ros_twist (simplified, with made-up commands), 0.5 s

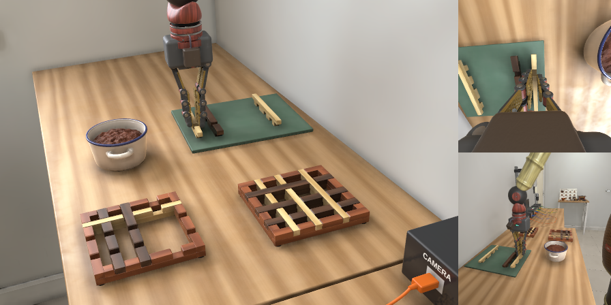R 644 -12 45, 0 0 -100, -95 31 0, 10. Base. Camera 146 -952 524, 46 75 -47, 84 -55 -5

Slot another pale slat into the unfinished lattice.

twist: {linear: {x: -0.031, y: -0.034, z: 0.103}, angular: {x: 0.00, y: 0.01, z: 0.22}}
gripper: {position: 0.007}
cmd_vel: {linear: {x: 0.000, y: 0.000}, angular: {z: 0.000}}
